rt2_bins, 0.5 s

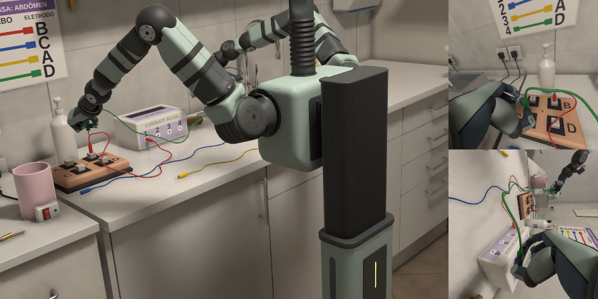R 644 -105 160, 58 0 -81, 1 100 0, 1, tips 17 29 90, 18 47 92, 6 38 52, -9 37 46. L 569 361 175, 37 -46 -81, -78 -63 0, 2, tips 15 -28 90, 17 -47 92, 6 -38 53, -8 -36 47. Base. Camera -864 1077 614, 72 -62 -33, -67 -74 -8

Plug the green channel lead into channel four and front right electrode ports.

0 128 128 128 128 128 128 255 128 128 128 128 128 128 128 128 128 128 128 128 128 128 128 128 128 128 255 128 128 128 128 128 128 128 128 128 128 128 128 128 128 128
